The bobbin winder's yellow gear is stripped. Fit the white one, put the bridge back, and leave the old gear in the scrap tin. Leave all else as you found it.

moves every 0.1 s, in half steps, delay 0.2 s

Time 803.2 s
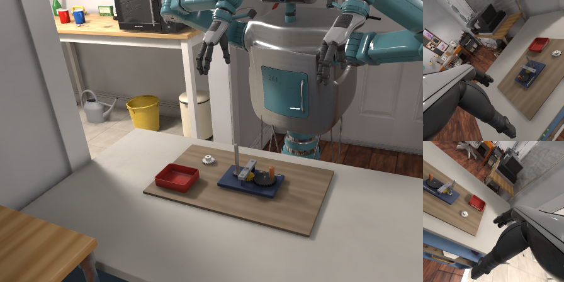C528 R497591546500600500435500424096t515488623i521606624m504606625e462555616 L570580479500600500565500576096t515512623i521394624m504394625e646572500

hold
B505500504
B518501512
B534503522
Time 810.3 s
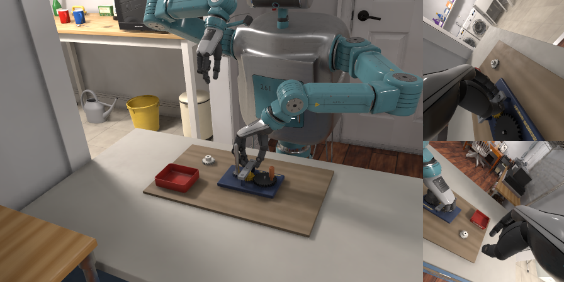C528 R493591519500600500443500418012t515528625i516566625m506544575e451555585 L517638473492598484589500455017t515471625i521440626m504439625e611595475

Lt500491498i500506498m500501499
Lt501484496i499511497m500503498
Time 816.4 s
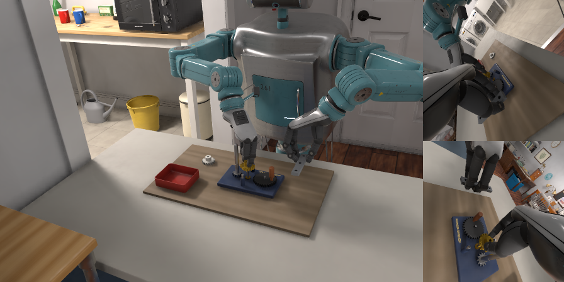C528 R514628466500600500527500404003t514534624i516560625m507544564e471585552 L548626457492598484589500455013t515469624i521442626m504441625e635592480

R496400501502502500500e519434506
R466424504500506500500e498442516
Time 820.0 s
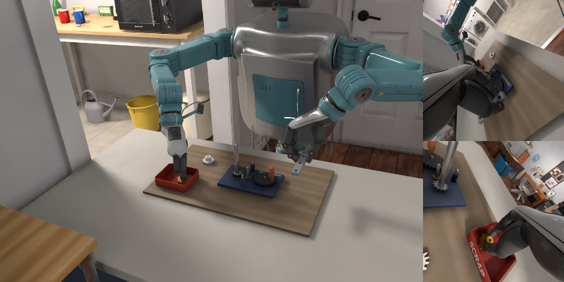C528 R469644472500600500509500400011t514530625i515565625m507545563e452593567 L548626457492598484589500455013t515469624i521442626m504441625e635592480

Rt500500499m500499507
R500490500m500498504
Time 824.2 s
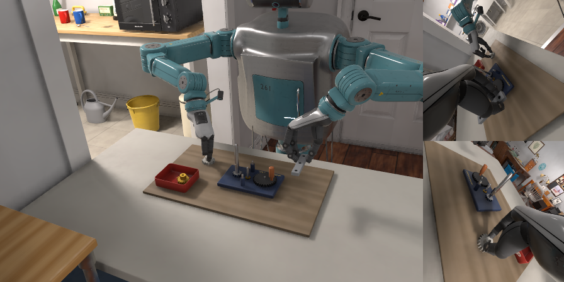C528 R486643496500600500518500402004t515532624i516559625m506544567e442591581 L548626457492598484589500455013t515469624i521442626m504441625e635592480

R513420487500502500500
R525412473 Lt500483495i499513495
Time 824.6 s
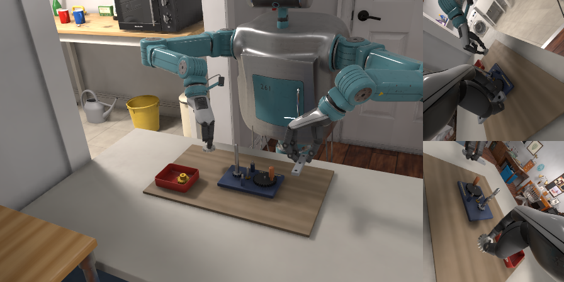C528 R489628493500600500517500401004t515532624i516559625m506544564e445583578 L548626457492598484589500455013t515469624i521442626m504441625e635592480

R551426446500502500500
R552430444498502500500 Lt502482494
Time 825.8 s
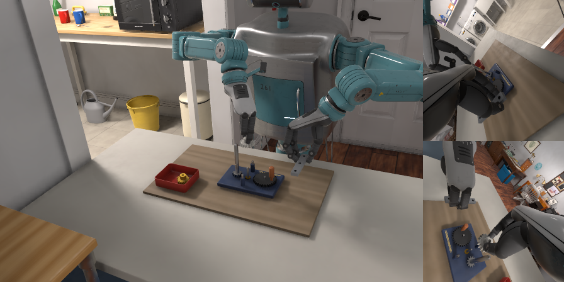C528 R514617466500600500512500401005t515532624i516559625m506545563e474575552 L548626457492598484589500455013t514469624i520442626m504441625e635592480

R500546500
R500524500
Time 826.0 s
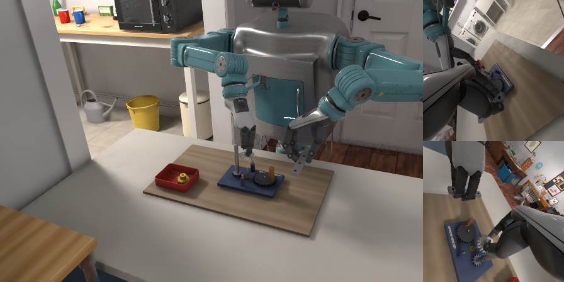C528 R514626466500600500512500401005t515532624i516559625m506545563e473580552 L548626457492598484589500455013t514469624i520442626m504441625e635592480

hold
hold
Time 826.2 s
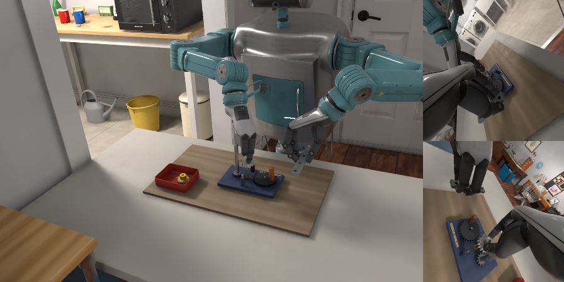C528 R514630466500600500512500401005t515532624i516559625m506545563e472583552 L548626457492598484589500455013t514469624i520442626m504441625e635592480

Rt504516495
hold
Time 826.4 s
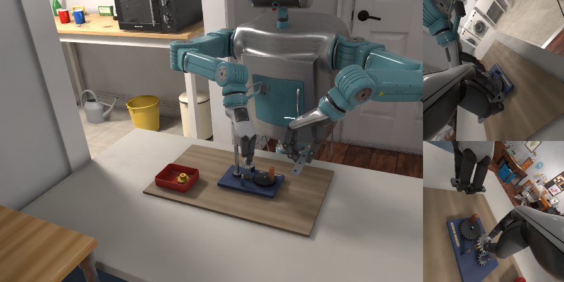C528 R514630466500600500512500401005t515532624i516559625m506545563e472583552 L548626457492598484589500455013t514469624i520442626m504441625e635592480

R500502500
R500506500
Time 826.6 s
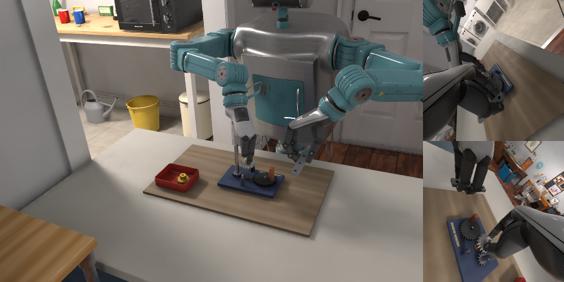C528 R514630466500600500512500401004t516533624i516559625m506545563e472583552 L548626457492598484589500455013t514469624i520442626m504441625e635592480

R498510500
R499510498 Lt503482494
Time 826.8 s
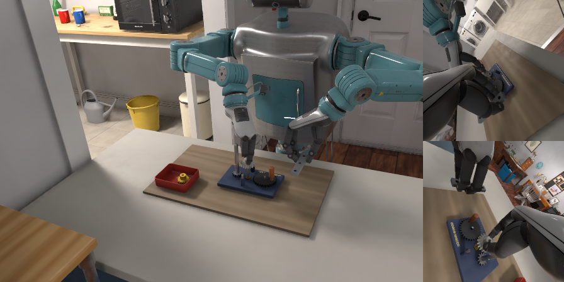C528 R514631466500600500512500401004t516533624i516559625m506545563e472583552 L548626457492598484589500455013t514469624i520442626m504441625e635592480

R500510498
R502510500
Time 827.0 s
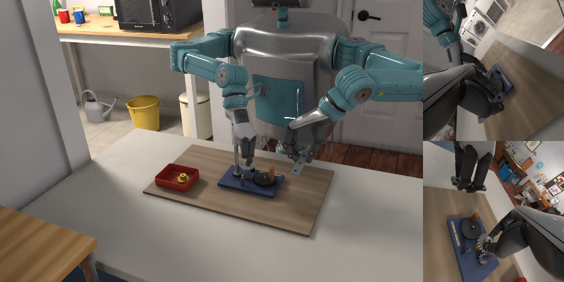C528 R514632466500600500512500401004t516533624i516559625m506545563e472584552 L548626457492598484589500455013t515469624i520442626m504441625e635592480

R500512500
R500512500
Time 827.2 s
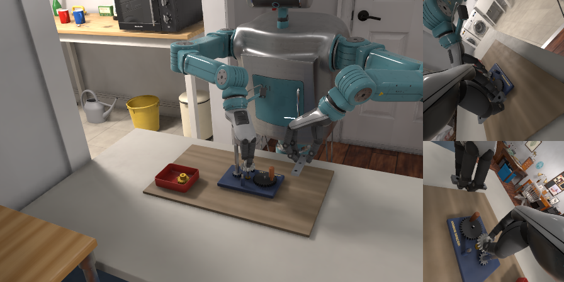C528 R514633466500600500512500401004t516533624i516559625m506545563e472584552 L548626457492598484589500455013t515469624i520442626m504441625e635592480

R500510500
R500510500
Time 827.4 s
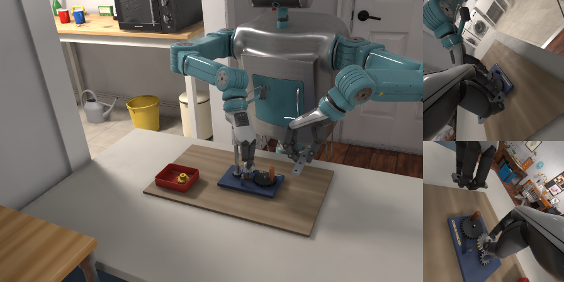C528 R514634466500600500512500401004t516533624i516559625m506545563e472585552 L548626457492598484589500455013t515469624i520442626m504441625e635592480

R500510500
R500510500
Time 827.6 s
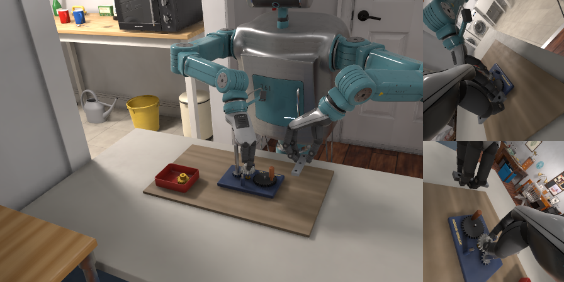C528 R514635466500600500512500401004t516533624i516559625m506545563e472586552 L548626457492598484589500455013t515469624i520442626m504441625e635592480

R500510500t501515495e500498500
R500510500
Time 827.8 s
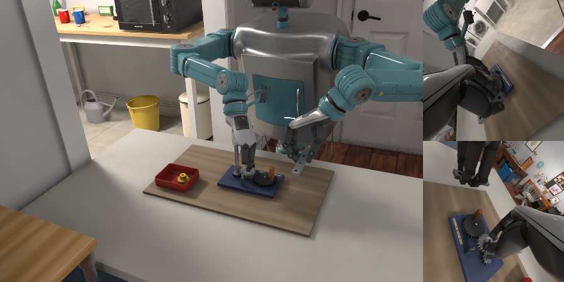C528 R514636466500600500512500401004t516533624i516559625m506545563e472586552 L548626457492598484589500455013t515469624i520442626m504441625e635592480

R500510500
R500510500
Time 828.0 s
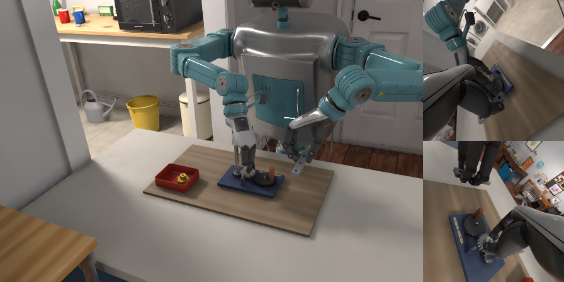C528 R514637466500600500512500401004t516533624i516559625m506545563e472586552 L548626457492598484589500455013t515469624i520442626m504441625e635592480

R500512500
R500512500
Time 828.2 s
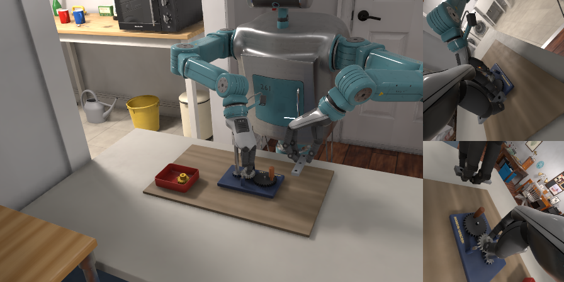C528 R514639466500600500512500401004t515533624i516559625m506545563e472586552 L548626457492598484589500455013t515469624i520442626m504441625e635592480

hold
R500504500
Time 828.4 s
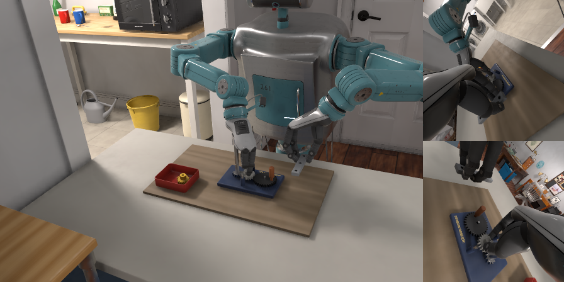C528 R514640466500600500512500401004t515533624i516559625m506545563e472587552 L548626457492598484589500455013t515469624i520442626m504441625e635592480

hold
hold
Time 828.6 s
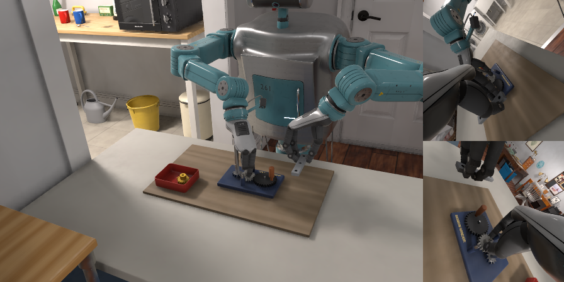C528 R514640466500600500512500401004t515533624i516559625m506545563e472587552 L548626457492598484589500455013t515469624i520442626m504441625e635592480

Rt502512497i502489497
Rt501504499i501496499
Rt500499500i500501500
Rt500499500
Rt500498500i499502500
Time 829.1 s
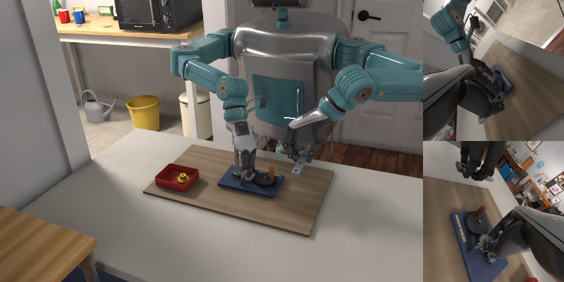C528 R514640466500600500512500401005t515532624i516559626m506545562e472587552 L548626457492598484589500455013t515469624i520442626m504441625e635592480

Rt500498500i499502500
Rt500496500i499504500
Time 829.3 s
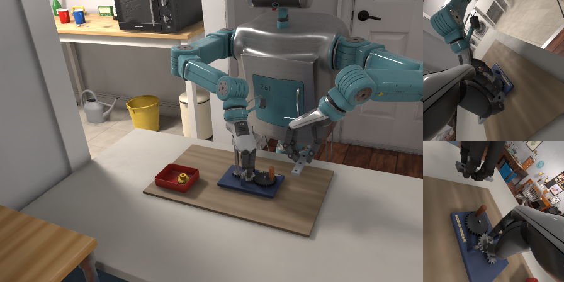C528 R514640466500600500512500401008t515530624i515561626m506545562e472587552 L548626457492598484589500455013t515469624i520442626m504441625e635592480

Rt500497500i500504500m500500502
Rt500499500
Rm500499507
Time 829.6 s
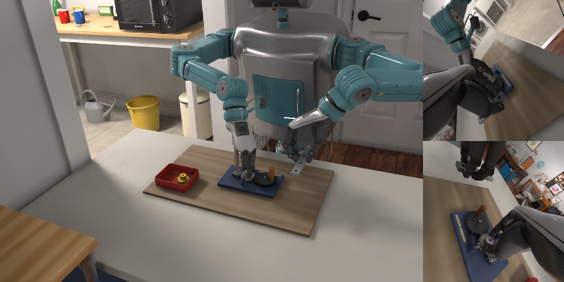C528 R514640466500600500512500401011t515528624i515564626m506545563e472587552 L548626457492598484589500455013t515469624i520442626m504441625e635592480

R500496500i500501500m500497506
R500482500m500499507
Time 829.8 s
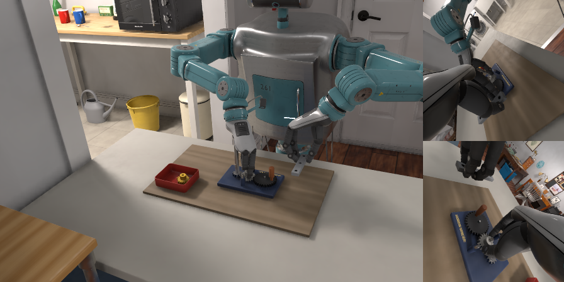C528 R514640466500600500512500401013t515527624i515566626m506545564e472587552 L548626457492598484589500455013t515469624i520442626m504441625e635592480

R500462500m500500505
R500442500
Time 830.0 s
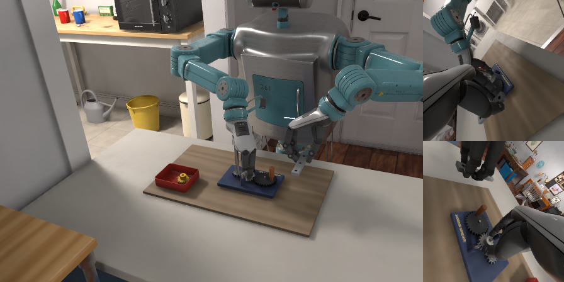C528 R514640466500600500512500401012t515528624i515566626m506543569e472587552 L548626457492598484589500455013t515469624i520442626m504441625e635592480

R500426500
R500412500500502498500m500500501
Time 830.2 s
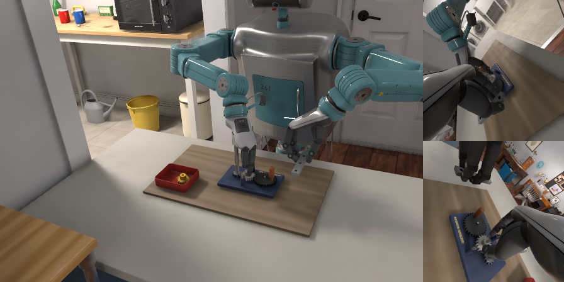C528 R514635466500600500512500401012t515528624i515566626m507543573e472584552 L548626457492598484589500455013t515469624i520442626m504441625e635592480

R497404503500504498500 L498500501
R486410524500514500500 L486496507
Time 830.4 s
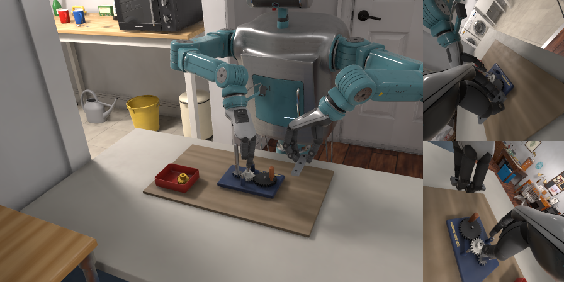C528 R514627466500600500512500401012t515528624i515566626m507543573e473579552 L548626457492598484589500455013t515469624i520442626m504441625e635592480

R473426547500522500500 L470490516
R460452569500528500500 L449482525
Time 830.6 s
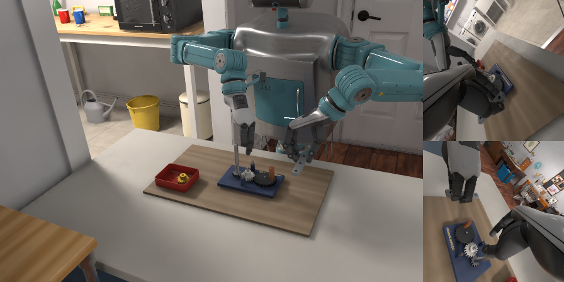C528 R513617467501600500510500400012t515528624i515566626m507543574e472574554 L548626457492599485589500455013t515469624i520442626m504441625e634592479

R453474579502532500500 L431478533e450484484
R449490587502530500500 L421476539500498500500
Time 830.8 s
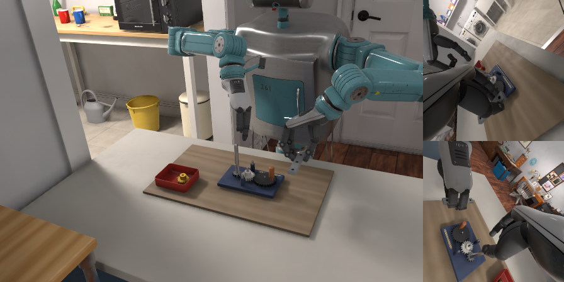C528 R511611471500600500503500400012t515528624i515566626m507543574e470571556 L545626459492599485589500455013t515469624i520442626m504441625e633592479

R449498589502526500500 L416480542
R452502585502524500500 L414494544
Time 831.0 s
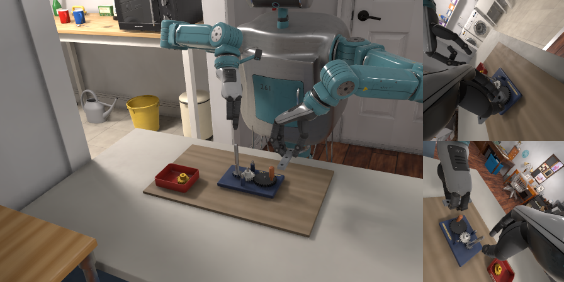C528 R506608479500600500492500400012t515528624i515566626m507543574e464568562 L538623462492599485589500455013t515469624i520442626m504441625e628591477

R456506576502522500500 L419512539
R466504560502516500500 L444538528
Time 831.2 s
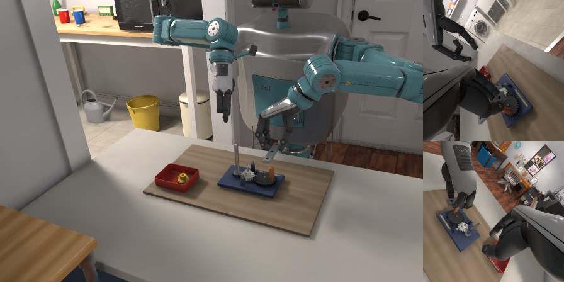C528 R500607491500600499480499402012t515528624i515566626m507543574e455565572 L527621468493599484590500456013t515469624i520442626m504441625e617589475

R476504540502512500500 L470558516e486518499
R489502520 L490556506500500502500
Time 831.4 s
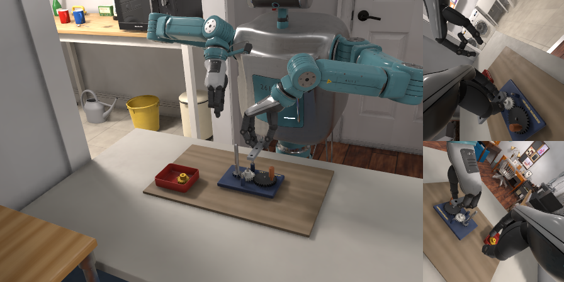C528 R495608498500600499473499404012t515528624i515566626m507543574e451565577 L519623471493599485590499456013t515469624i520442626m504441625e611590475

L498540501
L500522500
